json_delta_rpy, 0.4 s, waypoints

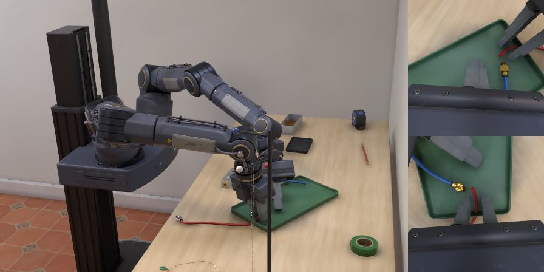R 573 -383 23, 14 20 -97, 84 -55 1, 19. L 612 -323 19, 25 -62 -74, -93 -37 0, 0. Camera 818 -1571 734, -29 88 -37, 96 29 -4

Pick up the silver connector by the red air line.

{"right": {"position": {"x": 0.5, "y": 0.0, "z": -4.3}, "grip": 0.00}, "left": {"position": {"x": -1.5, "y": 3.4, "z": -19.2}, "rotation": {"roll": 1.6, "pitch": 0.9, "yaw": -0.1}}}
